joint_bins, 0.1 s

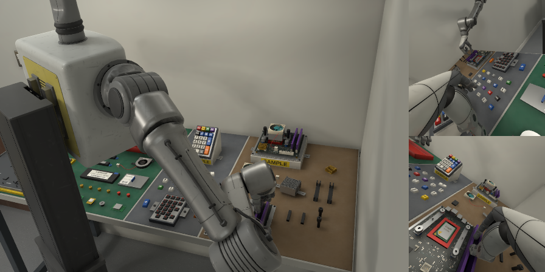R joints -10 61 -39 130 18 -42 34, 393 -287 67, 0 5 -100, 88 47 2, 5, tips 16 35 134, 17 66 136, 6 46 80, -11 44 71. L joints 27 72 -65 139 58 -42 -12, 376 193 133, 0 0 -100, -14 99 -1, 104, tips 9 10 133, 25 -112 135, 7 -113 135, -11 -113 131. Torso joints 907. Base. Camera -306 -903 880, 54 67 -51, 75 -66 -7

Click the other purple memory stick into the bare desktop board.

128 129 128 129 128 127 128 11 128 128 128 128 128 128 128 128 128 128 128 128 128 128 128 128 128 128 128 255 128 128 128 128 128 128 128 128 128 128 128 128 128 128 128 128
